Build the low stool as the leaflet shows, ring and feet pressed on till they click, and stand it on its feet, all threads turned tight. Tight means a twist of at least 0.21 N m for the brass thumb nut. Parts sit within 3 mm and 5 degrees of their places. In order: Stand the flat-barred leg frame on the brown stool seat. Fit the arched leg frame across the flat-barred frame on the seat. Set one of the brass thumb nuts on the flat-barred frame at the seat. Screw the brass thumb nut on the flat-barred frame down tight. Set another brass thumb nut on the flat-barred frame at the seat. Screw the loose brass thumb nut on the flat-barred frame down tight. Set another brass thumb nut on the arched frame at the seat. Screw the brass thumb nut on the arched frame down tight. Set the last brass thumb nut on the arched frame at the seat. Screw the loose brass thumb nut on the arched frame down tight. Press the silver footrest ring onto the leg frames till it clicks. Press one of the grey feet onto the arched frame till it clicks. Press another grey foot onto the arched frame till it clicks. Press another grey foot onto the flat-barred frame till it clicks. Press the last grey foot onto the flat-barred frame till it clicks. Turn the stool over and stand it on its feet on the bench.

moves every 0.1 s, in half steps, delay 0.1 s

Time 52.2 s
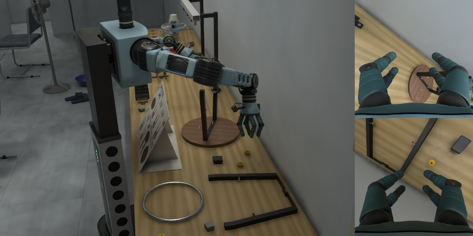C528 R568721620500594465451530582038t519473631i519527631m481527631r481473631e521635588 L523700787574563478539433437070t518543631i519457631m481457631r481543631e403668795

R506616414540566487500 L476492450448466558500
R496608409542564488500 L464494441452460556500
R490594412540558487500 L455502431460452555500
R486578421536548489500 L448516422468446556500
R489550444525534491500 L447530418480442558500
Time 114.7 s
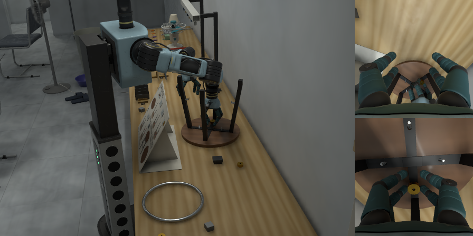C528 R532750711497600491406500533023t519480631i519519631m481521631r481479631e527657650 L504725750500600500588500547070t518543631i519457631m481457631r481543631e436681784

R516498502500376500500t500502499i500498499m500497499r500502499
R512498504500402500500t500506498i500492498m500491497r500509498
R506498503500440500500t500508496i500487495m500484494r500516495
R502500500t500511496i500483493m500480492r500519493
R500500500500490498500t500508497i500487494
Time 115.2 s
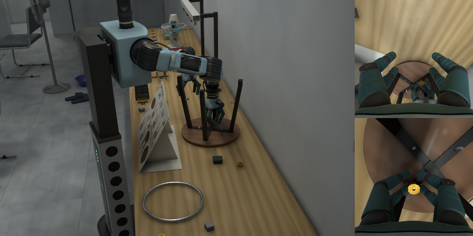C528 R536750712505600492414500448010t519486629i519513629m481519631r481481631e528656651 L504725750500600500588500547070t518543631i519457631m481457631r481543631e436681784

Rt500504499i500493497
Rt500499500i500500501m500485494r500514495
R498498498500500500500t500493503i500510504m500496499r500504499
R498498498500508500500t500493503i500510504m500497499r500503499
R492500497500550500500t500496501i500506502m500493498r500506498e497500506
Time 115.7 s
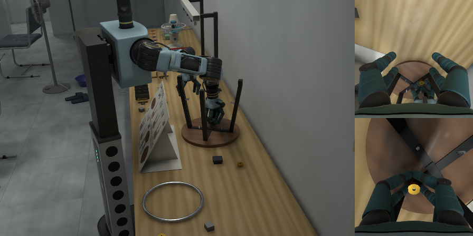C528 R536750712506600492417500444000t519491628i519505626m481518631r481482630e528655651 L504725750500600500588500547070t518543631i519457631m481457631r481543631e436681784

R485502494500596500500t500504498i500494497m500485495r500514495
R478502495500632502500t500509496i500487494m500480492r500518493
R476500497500650502500i500489495r500518493
R476500501500656500500t500504498
R477500505500658500500t500499500i500501500m500486495r500514495
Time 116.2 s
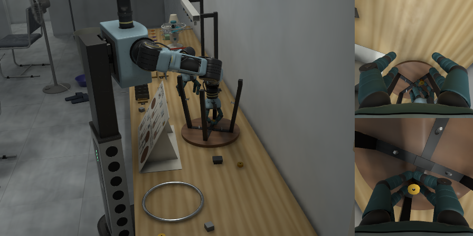C528 R533750711500600491400500502000t519492627i519504626m481518631r481481630e527657651 L504725750500600500588500547070t518543631i519457631m481457631r481543631e436681784

R479500509500652500500t500493503i500510504m500496499r500504499
R482500512500644500500t500493503i500510504m500497499r500503499
R486500514500628500500t500493503i500510504m500498500r500502500
R490500511500602502500t500495501i500508502m500499500r500501500
R498500502500526502500t500496501i500507502m500501500r500501500
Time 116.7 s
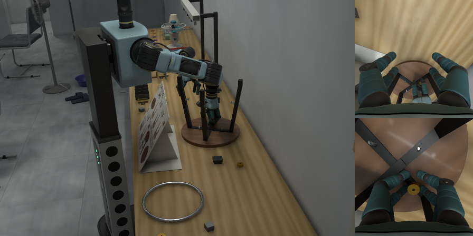C528 R530750713493600495442500582010t519486630i519512629m481519631r481480631e527660649 L504725750500600500588500547070t518543631i519457631m481457631r481543631e436681784

R503500490500446500500t500497501m500501500r500501500
R508500485500382500500m500501500e503484510
R512498484500354500500t500499500
R516498486500346500500r500502500
R518498488500346500500
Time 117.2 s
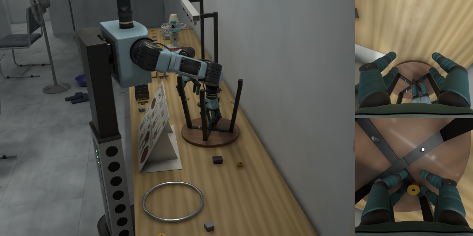C528 R530751713493600493428500569023t519481631i519520631m481520631r481478631e527659649 L504725750500600500588500547070t518543631i519457631m481457631r481543631e436681784

R519498493500346500500
R521498497500344500500t500505500i500495500m500495500
R520498503500342500500r500501500
R517498506500358500500t500501500i500497499m500497499r500505499
R508498503500438500500t500503498i500493497m500491497r500511497
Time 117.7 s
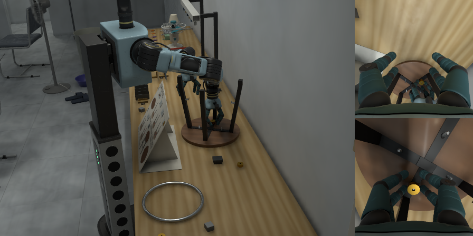C528 R535750711502600491405500470017t519484631i519517631m481519632r481479632e528656651 L504725750500600500588500547070t518543631i519457631m481457631r481543631e436681784

R494498497500532500500t500507497i500487494m500485494r500518494
R485498494500606500500t500510496i500484493m500481492r500521492
R479498493500642498500t500507497r500520492e497512495
R476498497500652500500i500494497e498510500
R476498501500654500500t500499500i500501500m500485494r500515494
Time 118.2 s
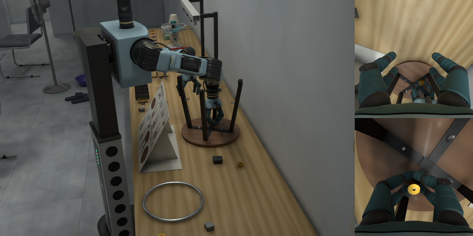C528 R534751711501600491402500481000t519491628i519504626m481518631r481482631e527657651 L504725750500600500588500547070t518543631i519457631m481457631r481543631e436681784

R477498505500656500500t500493503i500510504m500496499r500505498
R479498509500656500500t500493502i500510504m500497499r500504498
R482498514500658500500t500493502i500510504m500498499r500504499
R486498514500642500500t500495501i500508502m500500499r500502499
R493498507500562500500t500496501i500507502m500501500r500501500
